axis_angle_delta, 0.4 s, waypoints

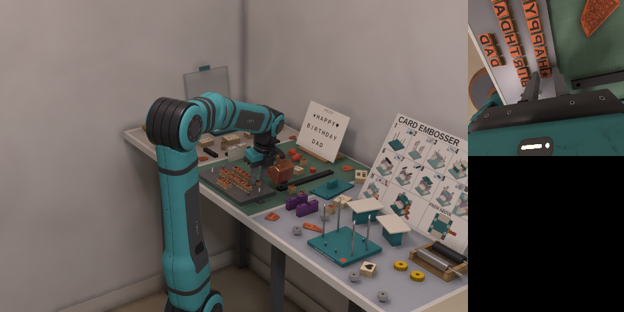R 530 86 839, 8 20 -98, 93 -36 0, 27. Camera -1311 -1061 1904, 75 51 -41, 56 -83 0

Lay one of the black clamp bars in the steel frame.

position: 7.3 3.6 5.2; rotation: -0.16 0.02 0.99 29.9; gripper: 2.9
